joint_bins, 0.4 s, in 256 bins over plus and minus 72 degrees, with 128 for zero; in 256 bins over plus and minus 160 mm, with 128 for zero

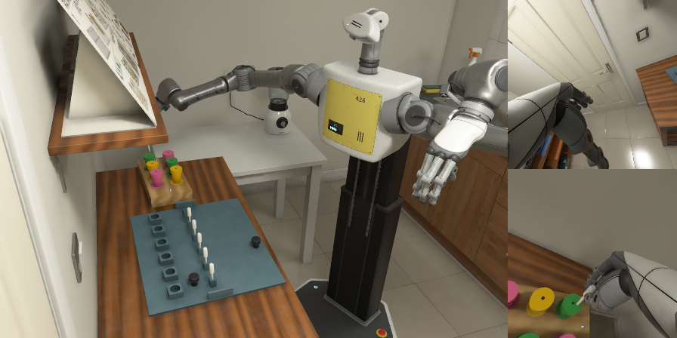R joints -16 76 9 95 50 -58 48, 464 -772 1067, 0 0 -100, 75 -66 0, 1, tips 17 42 134, 26 64 136, 6 54 131, -11 46 62. L joints 29 93 12 117 91 -93 36, 510 482 1427, 0 0 -100, -100 0 0, 104, tips 9 10 133, 25 -112 135, 7 -113 135, -11 -113 131. Torso joints 880. Base. Camera 1328 794 1901, -60 -63 -49, -73 68 2

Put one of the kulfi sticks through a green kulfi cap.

124 124 133 130 123 134 130 0 128 127 128 128 129 129 128 129 128 128 129 127 128 128 128 128 128 128 128 255 128 128 128 128 128 128 128 128 128 128 128 128 128 128 128 128
